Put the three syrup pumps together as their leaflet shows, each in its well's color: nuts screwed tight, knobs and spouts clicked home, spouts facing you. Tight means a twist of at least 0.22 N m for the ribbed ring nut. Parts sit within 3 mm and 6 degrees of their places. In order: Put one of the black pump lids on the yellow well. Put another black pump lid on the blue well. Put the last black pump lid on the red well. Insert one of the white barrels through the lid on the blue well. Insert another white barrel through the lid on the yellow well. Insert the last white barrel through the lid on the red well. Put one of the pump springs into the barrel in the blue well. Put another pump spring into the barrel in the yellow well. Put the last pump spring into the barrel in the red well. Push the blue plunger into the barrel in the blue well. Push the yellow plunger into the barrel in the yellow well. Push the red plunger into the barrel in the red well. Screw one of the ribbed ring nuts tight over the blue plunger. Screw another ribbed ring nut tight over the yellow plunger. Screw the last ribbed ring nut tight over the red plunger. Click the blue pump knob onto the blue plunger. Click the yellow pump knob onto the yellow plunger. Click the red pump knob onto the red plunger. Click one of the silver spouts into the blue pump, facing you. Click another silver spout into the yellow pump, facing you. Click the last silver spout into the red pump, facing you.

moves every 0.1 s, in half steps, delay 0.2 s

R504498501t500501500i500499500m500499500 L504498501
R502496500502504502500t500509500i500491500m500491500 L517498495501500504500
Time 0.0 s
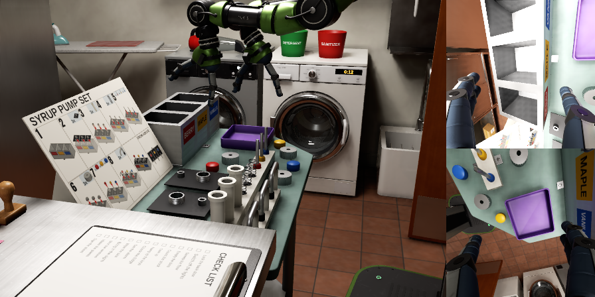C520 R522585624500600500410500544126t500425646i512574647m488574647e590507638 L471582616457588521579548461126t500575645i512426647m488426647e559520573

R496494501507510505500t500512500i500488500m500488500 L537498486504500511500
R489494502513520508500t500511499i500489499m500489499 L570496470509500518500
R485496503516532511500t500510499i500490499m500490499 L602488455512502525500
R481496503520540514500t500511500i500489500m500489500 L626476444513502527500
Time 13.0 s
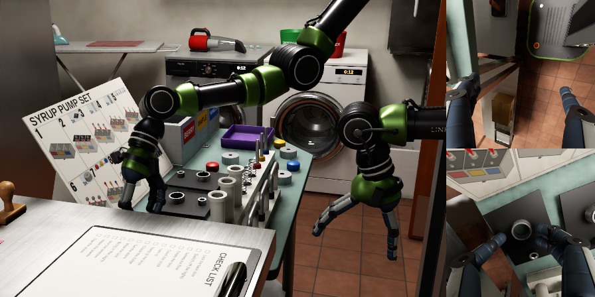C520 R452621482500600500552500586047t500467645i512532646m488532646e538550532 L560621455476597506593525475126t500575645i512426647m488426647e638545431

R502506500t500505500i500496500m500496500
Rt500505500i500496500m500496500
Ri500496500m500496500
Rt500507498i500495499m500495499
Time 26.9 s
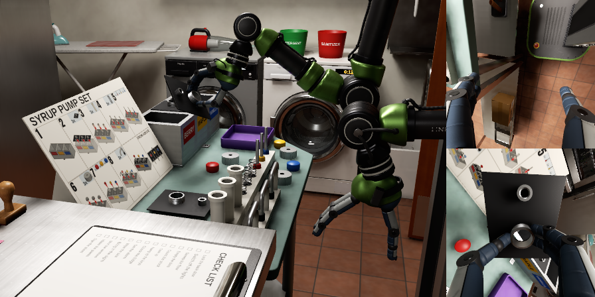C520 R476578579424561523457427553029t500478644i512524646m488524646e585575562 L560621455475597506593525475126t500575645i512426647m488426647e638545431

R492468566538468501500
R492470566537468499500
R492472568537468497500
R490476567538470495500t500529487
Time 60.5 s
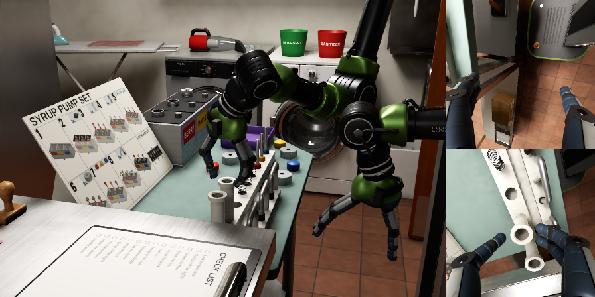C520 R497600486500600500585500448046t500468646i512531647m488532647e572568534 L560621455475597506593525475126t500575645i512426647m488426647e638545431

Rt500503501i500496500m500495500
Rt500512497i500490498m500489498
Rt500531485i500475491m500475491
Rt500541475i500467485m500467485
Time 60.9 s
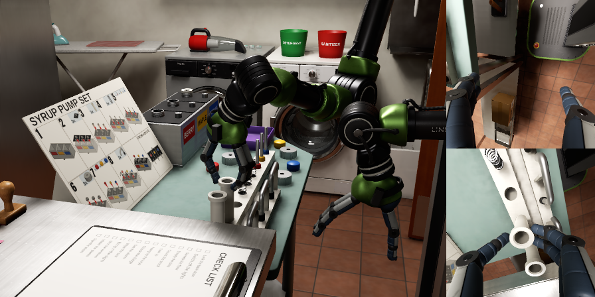C520 R497602486500600500585500448032t500475645i512525646m488525647e573569535 L560621455475597506593525475126t500575645i512426647m488426647e638545431

Rt500535481i500471488m500470487
R500496502t500529485i500473489m500472488
R500478502t500528486i500474490m500473489
R500458502t500527487i500475490m500474490
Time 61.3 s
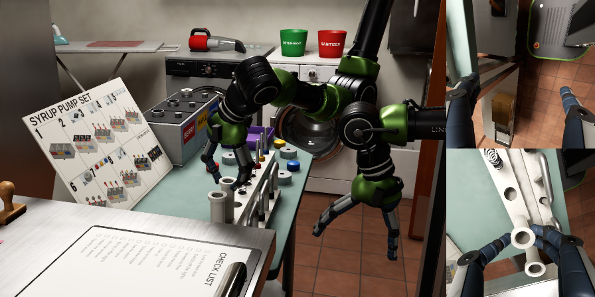C520 R497602486500600500585500448027t500479643i512524646m488524646e573569535 L560621455475597506593525475126t500575645i512426647m488426647e638545431

R499440504
R498432510
R492432533500502500500
R485434562500506500500t500526488i500476491m500475490
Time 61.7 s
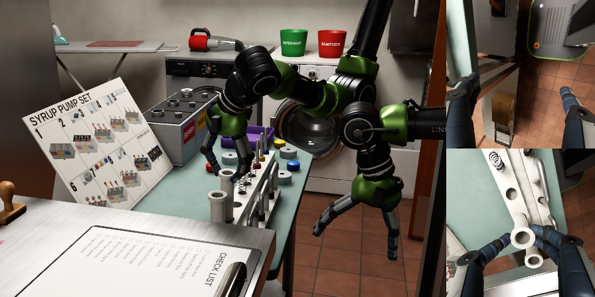C520 R497596487500600500585500447028t500479643i512524646m488524646e572568534 L560621455475597506593525475126t500575645i512426647m488426647e638545431

R475438595500508500500
R467440616500510500500
R464444630500512500500
R461446635500514500500
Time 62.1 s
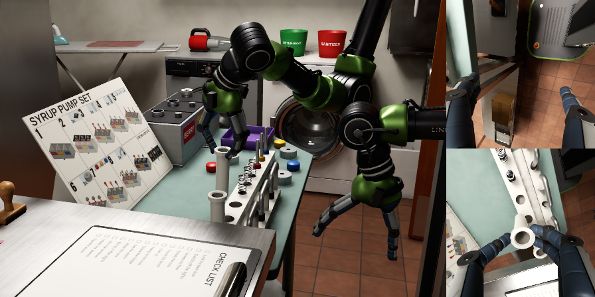C520 R494586496499600500584500445028t500479643i512524646m488524646e570568535 L560621455475597506593525475126t500575645i512426647m488426647e638545431

R460448639502514500500
R460450639502516500500
R460450639502516500500
R460452639502518500500
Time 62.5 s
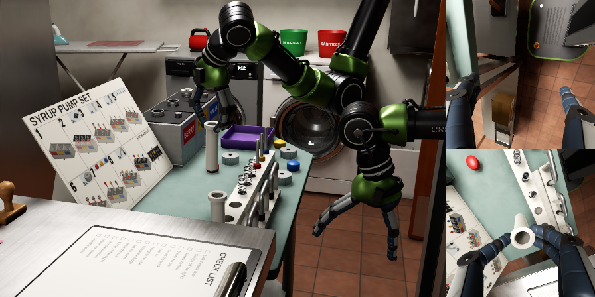C520 R488578516500600499580500439028t500479643i512524646m488524646e566568541 L560621455475597506593525475126t500575645i512426647m488426647e638545431

R462452641502520500500
R462454641500522500500
R462456641500524500500
R460458641500524500500
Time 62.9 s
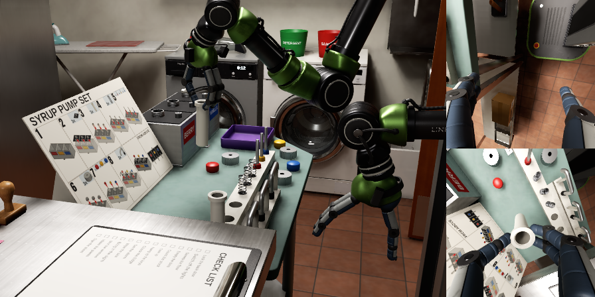C520 R481571538500600500573500432028t500479643i512524646m488524646e561567546 L560621455475597506593525475126t500575645i512426647m488426647e638545431

R460462641502524500500
R460466643502524500500
R460472643502524500500
R459476645502522500500
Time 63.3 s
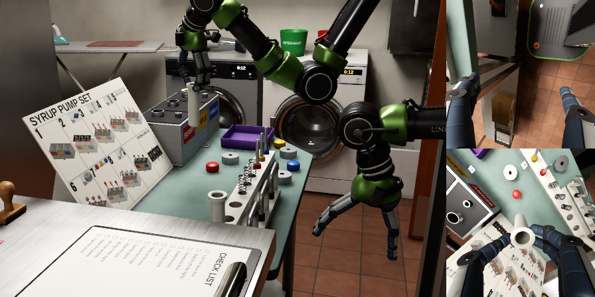C520 R475564560500600499564500423028t500479643i512524646m488524646e553564553 L560621455475597506593525475126t500575645i512426647m488426647e638545431

R459480645502520500500
R459482645502518500500
R459486645500516500500
R459488645500516500500
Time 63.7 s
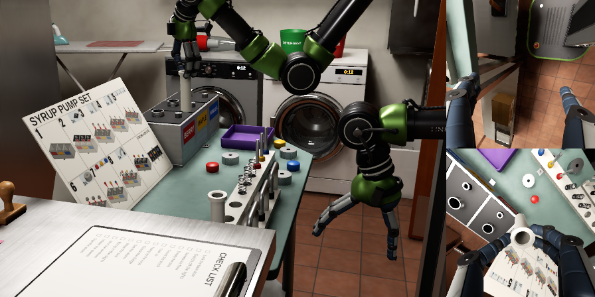C520 R468561582500600500554500416028t500479643i512524646m488524646e545560562 L560621455475597506593525475126t500575645i512426647m488426647e638545431

R459492645500514502500
R459496645502514502500
R460502643502512502500
R461508637502512502500
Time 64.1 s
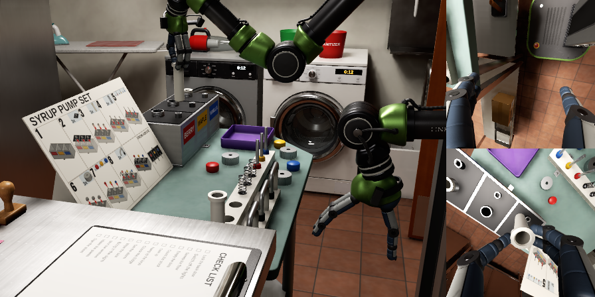C520 R461559605501600499547499412028t500479643i512524646m488524646e538553572 L560621455475597506593525475126t500575645i512426647m488426647e638545431

R467516612502510502500
R477522581502508502500
R487518547
Rt500525489i500475490m500474489
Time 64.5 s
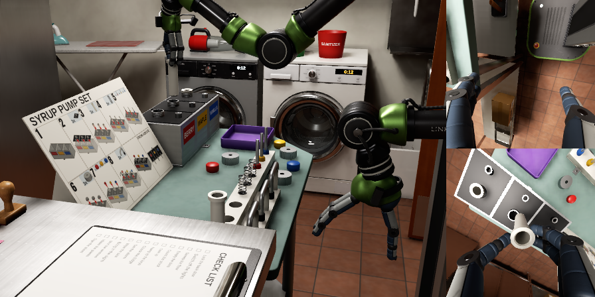C520 R455561625500600500542499409028t500479643i512524646m488524646e534546582 L560621455475597506593525475126t500575645i512426647m488426647e638545431

hold
hold
hold
hold
hold
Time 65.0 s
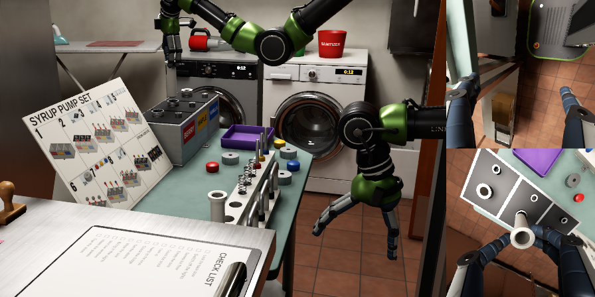C520 R453563629500600500540500409028t500478644i512523646m488524646e533545585 L560621455475597506593525475126t500575645i512426647m488426647e638545431

R503498496
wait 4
R502504500496500497500
R504510501495500495500
R504520501
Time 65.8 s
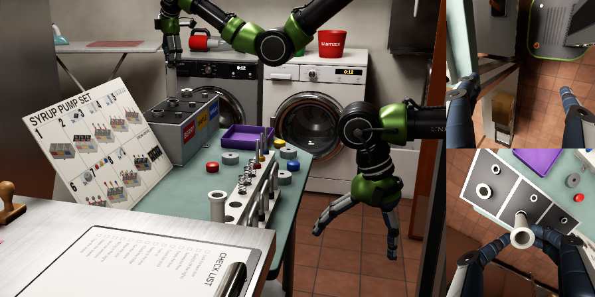C520 R453563629500600500540500409028t500478644i512523646m488524646e533545584 L560621455476597506593525475126t500575645i512426647m488426647e638545431

R504528501496500497500
R502548500
R502570500
R502592498
